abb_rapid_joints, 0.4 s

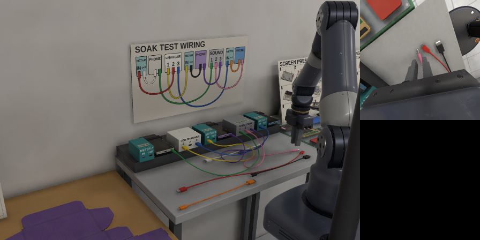R joints 37 38 96 0 46 67, 395 -254 43, 0 0 -100, -97 26 0, 15. Torso joints 524. Base. Camera -379 798 591, 78 -51 -35, -54 -84 1
MoveAbsJ [37.3,38.1,96.3,0.3,45.6,67.4], vmax, fine, tool0;
g_MoveTo 14.9;
Set_torso [523.6];
Set_base [0.0,0.0,0.0];

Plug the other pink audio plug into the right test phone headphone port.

MoveAbsJ [37.1,41.8,97.0,0.4,41.2,67.3], vmax, fine, tool0;
Set_base [-0.1,0.0,0.0];
